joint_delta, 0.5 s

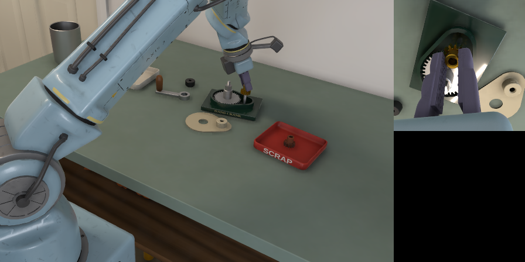R joints 29 47 40 93 -78 56 -109, 665 -89 75, 27 -25 -93, -69 -72 0, 14. Torso joints 490. Base. Camera -187 -410 527, 73 39 -55, 50 -86 6

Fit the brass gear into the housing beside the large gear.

R489522481509478471540486 B500500500
